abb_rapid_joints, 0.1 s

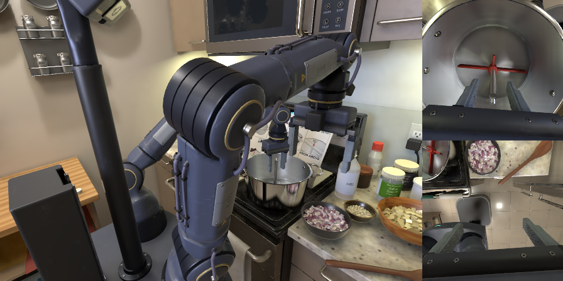R joints 18 -7 22 89 -18 98 1, 332 -298 343, 0 0 -100, 0 -100 0, 110. L joints -24 59 11 54 -26 80 -74, 566 -43 129, 0 0 -100, -92 39 0, 51. Torso joints 570. Base. Camera -145 -499 585, 59 71 -37, 75 -65 -5
T_ROB_R: MoveAbsJ [17.9,-7.0,21.8,89.2,-17.5,98.3,1.3], vmax, fine, tool0;
T_ROB_R: g_MoveTo 110.0;
T_ROB_L: MoveAbsJ [-24.4,58.8,10.6,54.1,-26.5,79.7,-74.3], vmax, fine, tool0;
T_ROB_L: g_MoveTo 51.3;
Set_torso [570.1];
Set_base [0.0,0.0,0.0];

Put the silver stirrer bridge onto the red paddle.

T_ROB_L: MoveAbsJ [-24.4,58.5,10.6,54.1,-26.4,79.8,-74.4], vmax, fine, tool0;
Set_base [0.0,0.1,0.0];
